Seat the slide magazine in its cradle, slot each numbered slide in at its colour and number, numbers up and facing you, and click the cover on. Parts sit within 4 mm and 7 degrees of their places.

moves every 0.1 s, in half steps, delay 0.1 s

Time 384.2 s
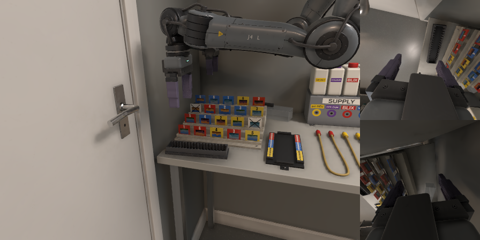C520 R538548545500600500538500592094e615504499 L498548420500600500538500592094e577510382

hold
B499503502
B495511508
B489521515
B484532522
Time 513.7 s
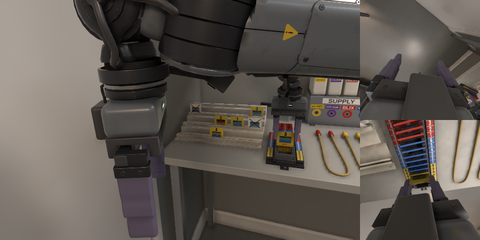C520 R579585423500600500592500462049e579470486 L487548310500600500503500600094e575510303

R498524501
R499520498
R502514499
hold
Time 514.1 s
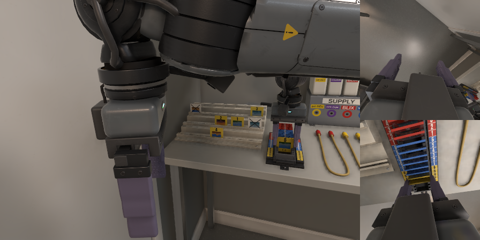C520 R579590422500600500592500462049e579473485 L487548310500600500503500600094e575510303

hold
hold
R498500501500500500507
hold
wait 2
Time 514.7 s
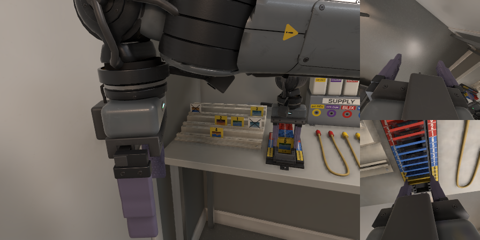C520 R579590423500600500592500462049e579473485 L487548310500600500503500600094e575510303

hold
hold
R500494500
R500484500
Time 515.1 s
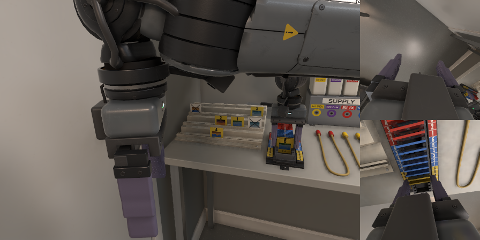C520 R579590423500600500592500462056e579473485 L487548310500600500503500600094e575510303

R500464500
R500442500
R484430510
R461434527
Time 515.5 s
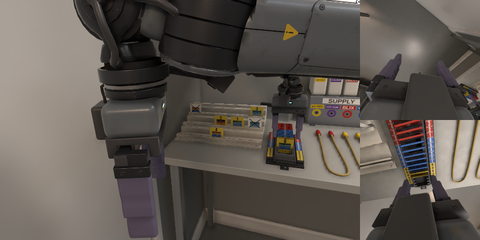C520 R578580423500600500592500462056e580469487 L487548310500600500503500600094e575510303

R440454541
R427484550
R420508554
R418516555e487484500
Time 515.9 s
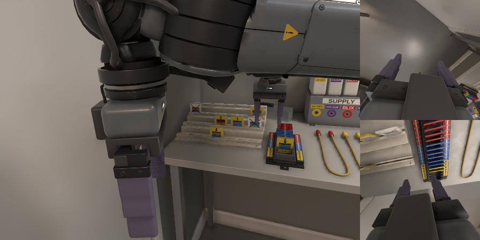C520 R564573432500600500592500462056e581460492 L487548310500600500503500600094e575510303

R417516553
R417516553
R420516554
R420516554
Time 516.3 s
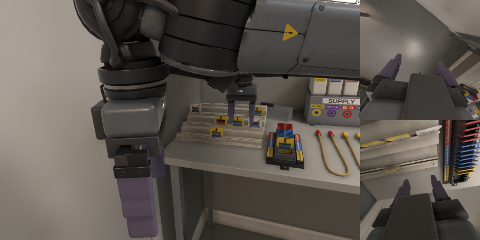C520 R546577444501600500592500462056e578458491 L487548310500600500503500600094e575510303

R423518551
R433520543
R450520533
R474522518
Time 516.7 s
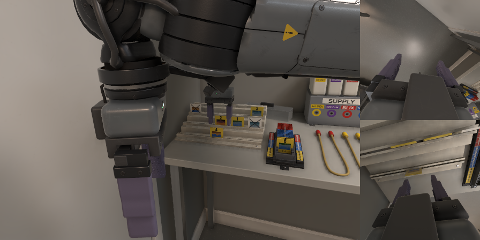C520 R530581455500600500592500462056e573459488 L487548310500600500503500600094e575510303

R492518507
R500510500
hold
hold
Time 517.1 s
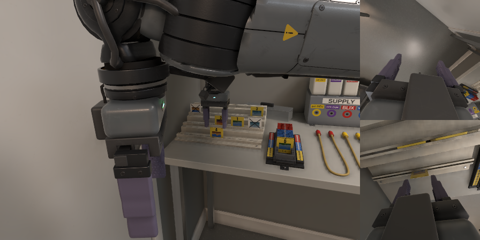C520 R528584456500600500592500462056e571461486 L487548310500600500503500600094e575510303

hold
R500512500
R500526500
R500532500
R500530500
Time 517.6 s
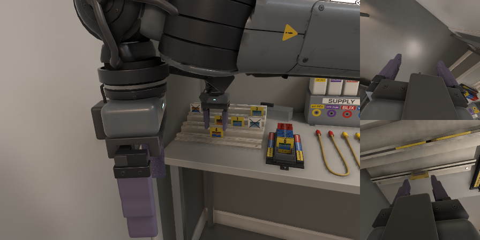C520 R528587456500600500592500462056e570463485 L487548310500600500503500600094e575510303

R500518500
hold
hold
R500500500498500501491
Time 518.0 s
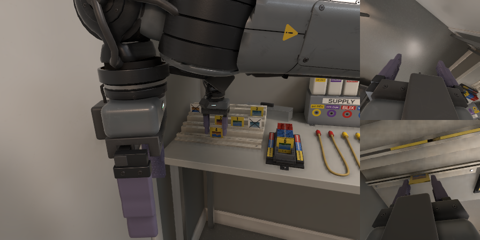C520 R528591456500600500592500462056e570465483 L487548310500600500503500600094e575510303

R500500500
hold
hold
R500498500
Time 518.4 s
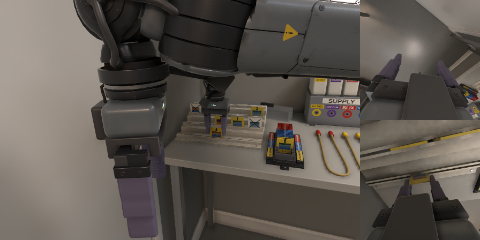C520 R528591456500600499592500462049e570465484 L487548310500600500503500600094e575510303

R500488500
R500474500
R505452496
R514436491
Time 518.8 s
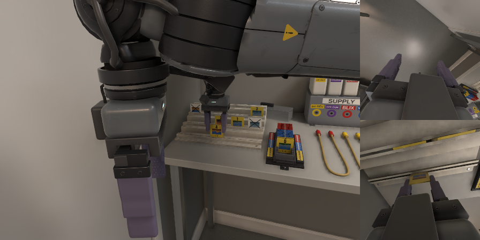C520 R528587456500600499592500462049e571464485 L487548310500600500503500600094e575510303

R537438474e523462528
R559450457
R574474446
R579492442
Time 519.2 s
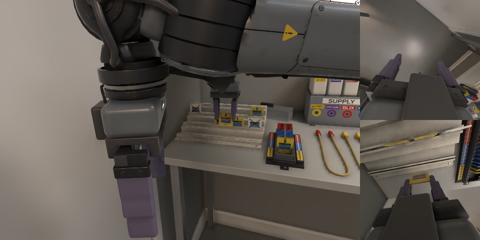C520 R538574449499600499592500462049e576456491 L487548310500600500503500600094e575510303

R582502439
R581502441
R581502441
R581502441
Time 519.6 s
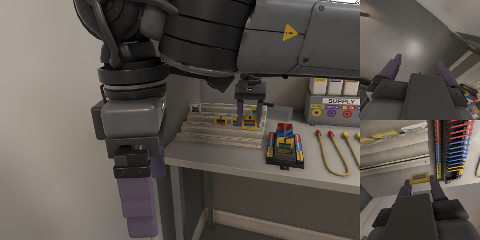C520 R556574436500600499592500462049e579458492 L487548310500600500503500600094e575510303

R580502439
R577506442e489530481
R562524454
R545542467
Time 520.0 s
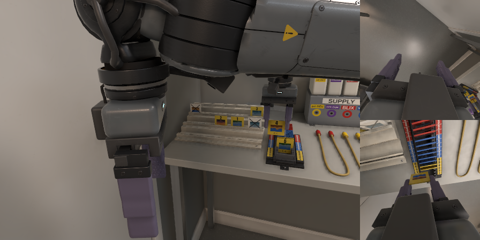C520 R573575423500600499592500462049e579464489 L487548310500600500503500600094e575510303

R526542482
R509530495
R498514501
hold
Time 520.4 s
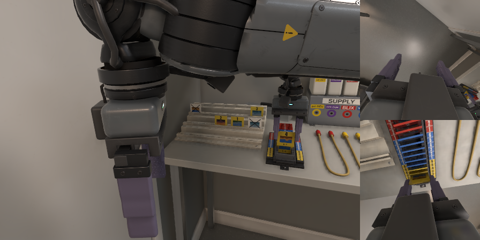C520 R578583420500600499592500462049e578471486 L487548310500600500503500600094e575510303

hold
hold
R500502500
R500506500
R500512500
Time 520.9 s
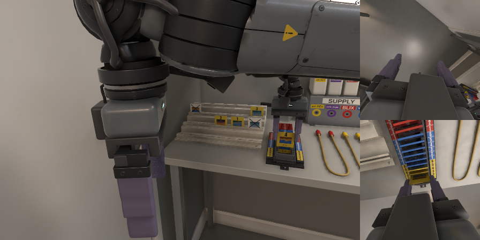C520 R578584420500600499592500462049e578471485 L487548310500600500503500600094e575510303

R500518500
R500524500
R500526500
R500520500
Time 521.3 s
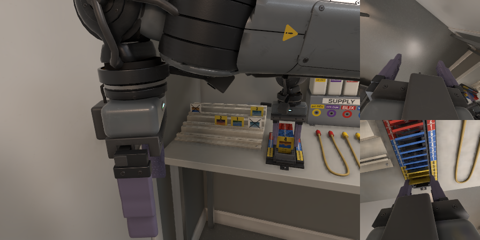C520 R578588420500600499592500462049e577473484 L487548310500600500503500600094e575510303

R500512500
hold
hold
R500502500500500500506
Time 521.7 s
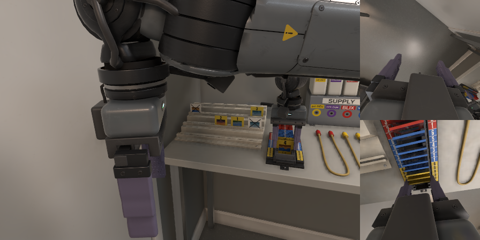C520 R578590420500600499592500462049e577474483 L487548310500600500503500600094e575510303

hold
hold
hold
R503498501
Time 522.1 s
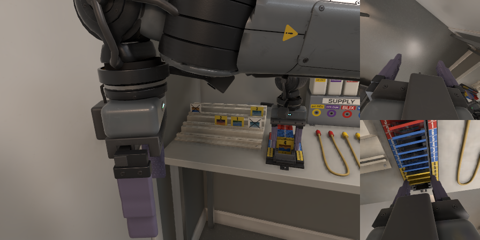C520 R577591420500600499592500462055e577474483 L487548310500600500503500600094e575510303

R503486501
R501470502
R497442503
R497422514
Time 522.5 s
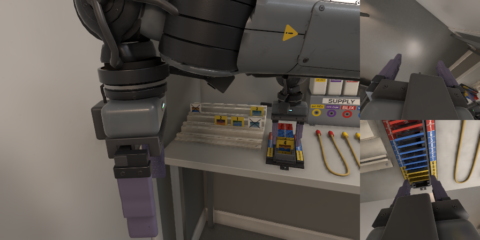C520 R578586420500600499592500462055e578473484 L487548310500600500503500600094e575510303

R496424542
R495438574
R492464596
R491486605
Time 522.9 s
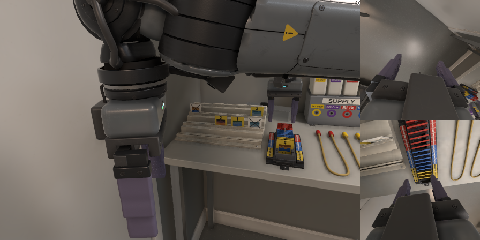C520 R577571432500600499592500462055e586460494 L487548310500600500503500600094e575510303

R492498607
R491500610
R491498610
R493498609
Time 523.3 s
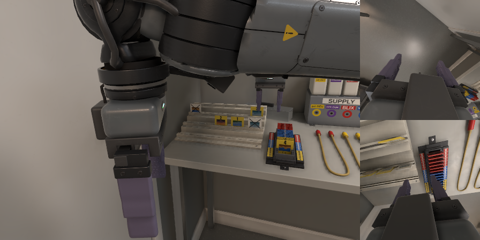C520 R575570456500600499592500462055e602447501 L487548310500600500503500600094e575510303

R492502601
R491506588503500501500
R495514557
R499520526
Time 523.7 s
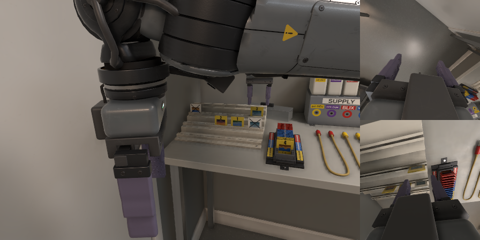C520 R573570477499600500592501462055e611441503 L487548310500600500503500600094e575510303

R501516508
R501506502
hold
hold
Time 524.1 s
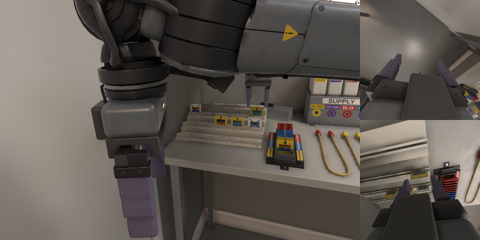C520 R573573479500600500592501462055e610442503 L487548310500600500503500600094e575510303

hold
hold
R500512500
R500526500
R499532498
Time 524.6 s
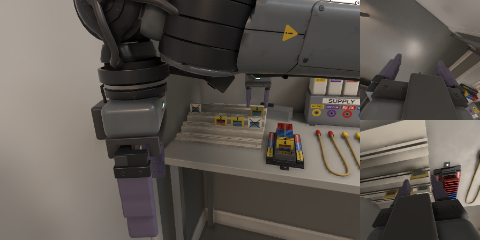C520 R573575479500600500592501462055e609443503 L487548310500600500503500600094e575510303

R500530500
R498518501
hold
hold
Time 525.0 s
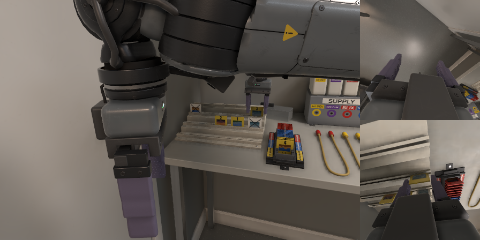C520 R573580478500600500592501462055e606446502 L487548310500600500503500600094e575510303

R501500502500500500491
hold
hold
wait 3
R500498500
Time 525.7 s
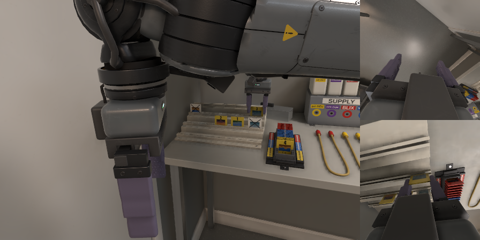C520 R573580479500600500592500462049e606446502 L487548310500600500503500600094e575510303

R500486500
R499472498
R502452487
R502436470
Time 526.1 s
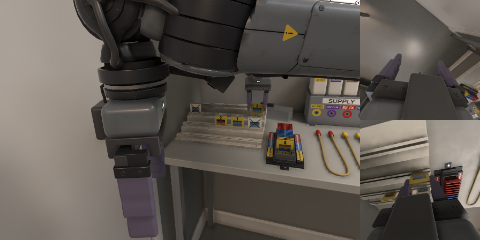C520 R573576478499600500592501462049e607444503 L487548310500600500503500600094e575510303

R504446441
R505468413
R505486396
R507498395e443532491
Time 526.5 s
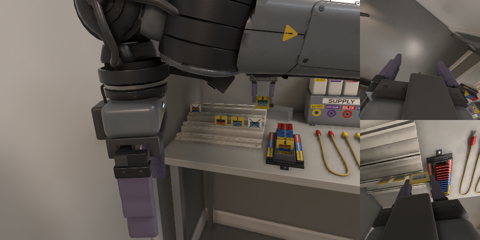C520 R574565463499600500592501462049e610441503 L487548310500600500503500600094e575510303

R507502395
R503502397
R509504397
R508506397
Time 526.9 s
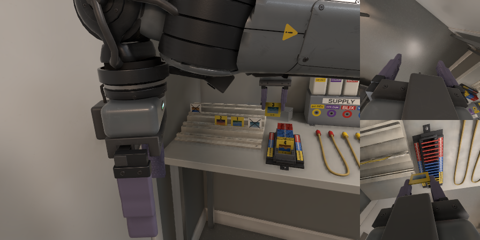C520 R575566440499600500592501462049e596450500 L487548310500600500503500600094e575510303

R505522402e411564449
R505542413
R504560439
R504570469
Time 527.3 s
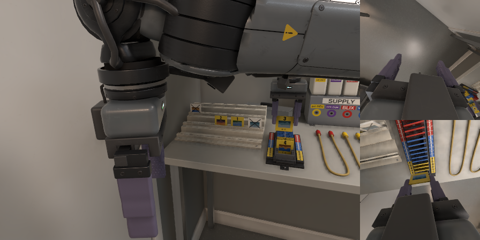C520 R576572420499600500593501462049e578464489 L487548310500600500503500600094e575510303

R503556490
R499534498
R498516501
hold
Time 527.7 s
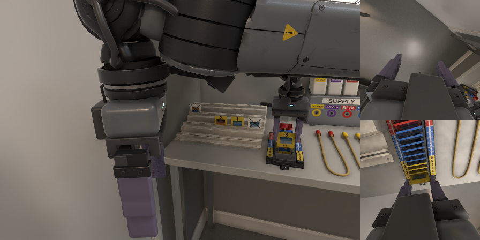C520 R577583417500600500593500462049e575472483 L487548310500600500503500600094e575510303

hold
hold
R499502498
R499506498
R500512500
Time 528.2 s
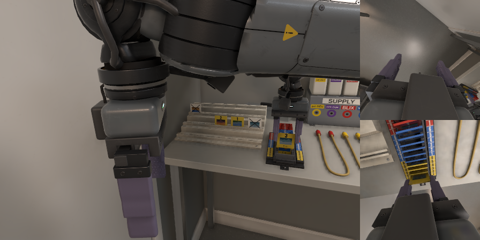C520 R577584417500600500592501462049e575473483 L487548310500600500503500600094e575510303

R500518500
R500524500
R500524500
R500520500
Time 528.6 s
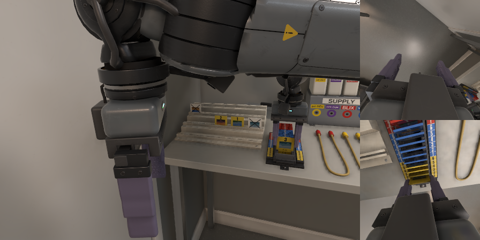C520 R577588417500600500592500462049e575474482 L487548310500600500503500600094e575510303

R500512500
R500506500
hold
hold
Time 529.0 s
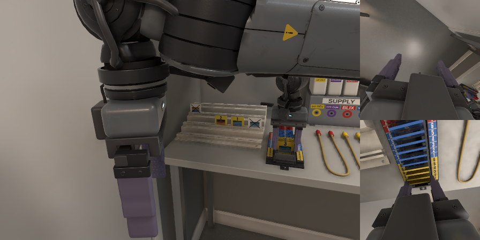C520 R577591417500600500593500462049e575476481 L487548310500600500503500600094e575510303

R500500500500500500507
hold
hold
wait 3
R500498500
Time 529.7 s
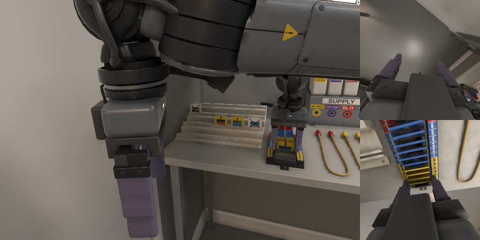C520 R577591417500600500593500462056e575476481 L487548310500600500503500600094e575510303

R500486500
R500470500
R498444505
R491424512
